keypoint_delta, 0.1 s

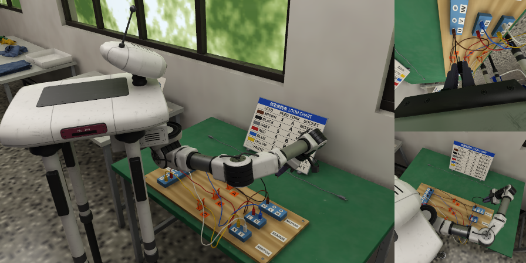R 302 847 1176, -49 83 26, -45 1 -89, 12. Base. Camera 1080, -2 48 88, 100 5 0

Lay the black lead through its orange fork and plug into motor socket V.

R501548501478485500489485520 B500500500
